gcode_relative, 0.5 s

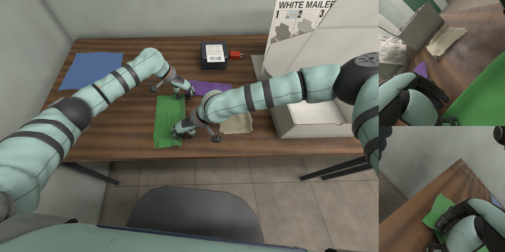R 372 57 21, 0 0 -100, -10 100 0, 25, tips 13 20 104, 18 58 105, 3 58 105. L 553 79 20, 0 0 -100, -9 100 0, 24, tips 13 -21 104, 18 -57 105, 4 -58 105. Base. Head 6 54. Camera 132 8 565, 47 6 -88, 10 -100 -1

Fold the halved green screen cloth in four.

T1 G91 G1 X4.2 Y-7.1 Z46.5 A0.1 B-0.2 C-5.8 S39.7
T1 M100 (thumb) 0.0 -3.5 0.0
T1 M100 (index) 0.0 5.0 0.0
T1 M100 (middle) 0.0 5.0 0.0
T2 G91 G1 X-4.2 Y7.1 Z48.1 A0.0 B0.0 C5.6 S39.5
T2 M100 (thumb) 0.0 5.1 0.0
T2 M100 (index) 0.0 -5.0 0.0
T2 M100 (middle) 0.0 -5.0 0.0
